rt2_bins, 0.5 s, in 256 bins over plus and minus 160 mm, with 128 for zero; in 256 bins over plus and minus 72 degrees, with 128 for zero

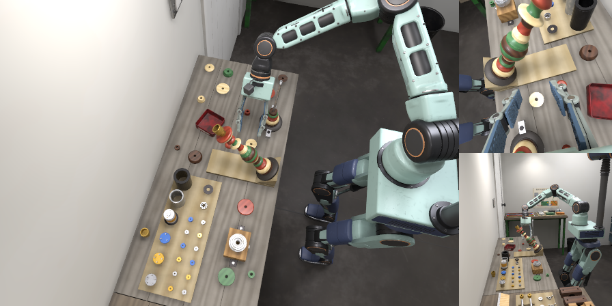R 487 -82 125, 0 53 -85, 100 -1 -1, 58. Base. Camera 443 466 1077, 9 -42 -91, -97 -23 1

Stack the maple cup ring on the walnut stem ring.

0 118 128 72 128 128 141 147 128 128 128
